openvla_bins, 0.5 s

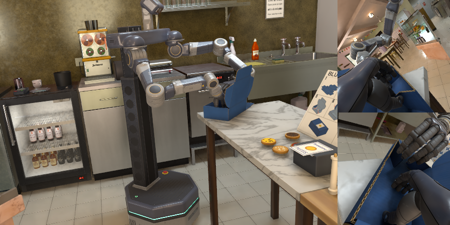R 294 2 1701, 9 96 28, 63 -27 73, 57, tips 15 11 124, 21 83 126, 4 83 125, -13 83 121, -27 85 109. L 320 -84 1785, -38 92 -5, 74 34 58, 46, tips 14 -17 124, 21 -78 125, 4 -78 125, -13 -79 122, -28 -80 110. Base. Camera 1335, -8 -96 -28

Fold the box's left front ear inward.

128 128 128 128 128 128 155 128 128 128 127 127 128 128 128 128 128 128 128 128 128 128 155 97 139 122 52 106 123 128 129 128 128 128 128 128 128 128 128 128 128 128 128 128 128 128 128
